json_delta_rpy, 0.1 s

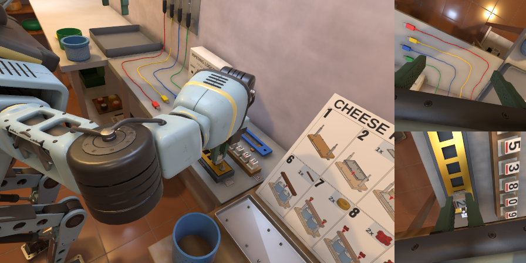R 456 -511 54, 0 1 -100, 98 -20 0, 19. L 498 32 289, 0 0 -100, 0 100 0, 110. Base. Camera 71 -757 506, 58 50 -64, 71 -70 10

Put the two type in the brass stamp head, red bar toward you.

{"right": {"position": {"x": -0.4, "y": -0.8, "z": -3.3}, "grip": 0.00}}
